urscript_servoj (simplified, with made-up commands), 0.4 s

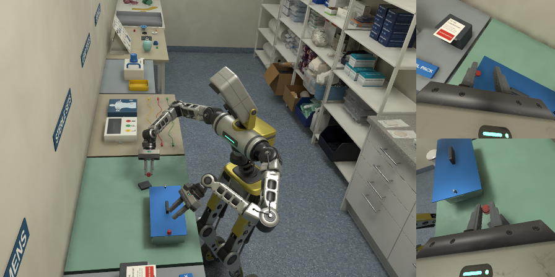R joints 18 74 -31 114 -77 44 -44, 430 -235 114, 38 66 -64, 87 -49 0, 17. L joints 55 46 -58 124 -149 78 56, 513 147 189, 76 -14 -64, -17 -98 0, 36. Torso joints 406. Base. Camera 1154 1161 1348, -52 -66 -54, -81 57 8
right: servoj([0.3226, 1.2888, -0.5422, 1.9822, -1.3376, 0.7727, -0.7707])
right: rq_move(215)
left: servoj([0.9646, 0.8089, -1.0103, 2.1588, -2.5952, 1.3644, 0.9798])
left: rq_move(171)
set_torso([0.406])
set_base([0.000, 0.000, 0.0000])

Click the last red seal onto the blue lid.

right: servoj([0.4287, 1.1770, -0.6072, 2.1334, -1.4522, 0.8975, -0.6761])
right: rq_move(254)
left: servoj([0.9641, 0.8094, -1.0110, 2.1580, -2.5949, 1.3616, 0.9774])
set_base([0.000, 0.000, -0.0001])
